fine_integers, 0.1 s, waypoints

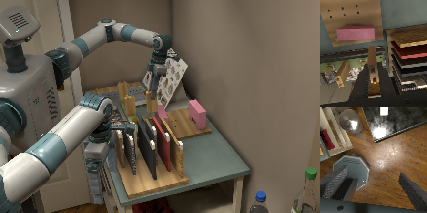R 439 -282 380, 0 0 -100, 0 -100 0, 128. L 408 482 260, -20 -11 -97, 49 -87 0, 19. Base. Camera 785 -1100 1146, -18 84 -51, 98 19 -4
43863,-28178,37985,-31413,9,38,12800,40813,48217,25981,29693,7727,-3470,1884,0,0,0

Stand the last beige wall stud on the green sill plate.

43901,-28130,37976,-31409,16,23,12800,36389,43218,22679,29589,7699,-3592,0,-12,10,-1
